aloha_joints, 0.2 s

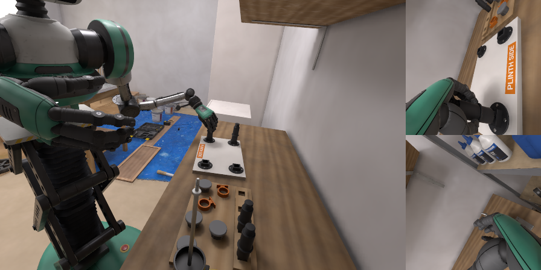R joints 17 16 -4 134 51 -71 94, 457 -56 410, 17 99 -2, 91 -16 -39, 96, tips 15 -12 123, 21 106 124, 4 106 125, -13 107 122, -28 104 102. L joints -19 15 70 99 71 -75 -87, 220 623 88, 28 30 -91, -93 33 -17, 24, tips 7 -31 122, 21 -69 125, 4 -71 127, -13 -62 121, -28 -64 109. Torso joints 317. Base. Camera 748 -215 503, -51 75 -42, 80 59 9
[-0.338, 0.260, 1.218, 1.732, 1.232, -1.316, -1.521, 0.25, 0.007, -0.031, 0.122, 0.021, -0.069, 0.125, 0.004, -0.071, 0.127, -0.013, -0.062, 0.121, -0.028, -0.064, 0.109, 0.300, 0.276, -0.067, 2.335, 0.883, -1.239, 1.645, 1.00, 0.015, -0.012, 0.123, 0.021, 0.106, 0.124, 0.004, 0.106, 0.125, -0.013, 0.107, 0.122, -0.028, 0.104, 0.102, 0.317, 0.000, 0.000, 0.000]

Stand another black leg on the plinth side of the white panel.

[-0.327, 0.264, 1.200, 1.677, 1.226, -1.300, -1.554, 0.10, 0.016, -0.043, 0.120, 0.021, -0.060, 0.123, 0.004, -0.061, 0.124, -0.012, -0.060, 0.120, -0.028, -0.064, 0.109, 0.310, 0.273, -0.078, 2.331, 0.873, -1.241, 1.651, 1.00, 0.015, -0.012, 0.123, 0.021, 0.106, 0.124, 0.004, 0.106, 0.125, -0.013, 0.107, 0.122, -0.028, 0.104, 0.102, 0.316, 0.000, 0.000, 0.000]
